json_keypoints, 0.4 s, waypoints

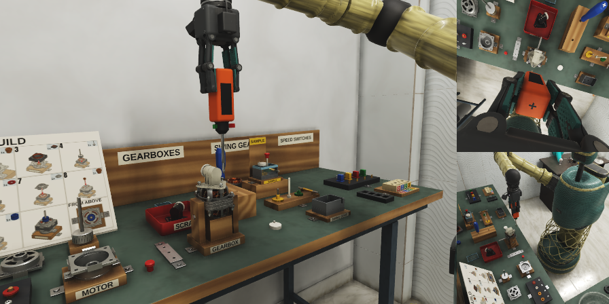R 619 -51 370, -1 0 -100, -19 -98 0, 42. Base. Camera 156 366 315, 72 -68 -14, -69 -72 -3
{"arm": {"points": [620.4, -51.0, 490.5, 625.2, -21.1, 370.4, 613.7, -81.6, 370.6]}, "base": [0.0, 0.0, 0.000]}

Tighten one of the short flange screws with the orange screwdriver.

{"arm": {"points": [620.0, -50.2, 490.6, 623.9, -24.7, 370.6, 614.1, -75.4, 370.7]}}
